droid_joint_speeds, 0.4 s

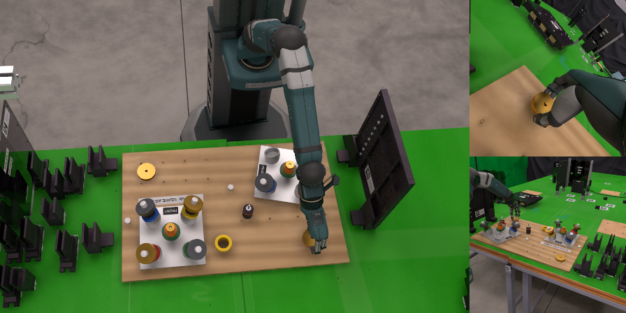R joints 1 39 83 21 0, 741 8 49, 1 0 -100, 100 -1 1, 48, tips 15 15 124, 21 78 125, 4 78 125. Torso joints 486. Base. Camera 1157 -405 1448, -46 15 -88, 22 97 6

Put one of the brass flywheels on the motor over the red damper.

[0.00, -0.03, -0.01, 0.04, 0.00, 0.65, 0.000, 0.000, 0.000, 0.000, 0.000, 0.000, 0.000, 0.000, 0.000, 0.000, 0.000, 0.000, 0.000]
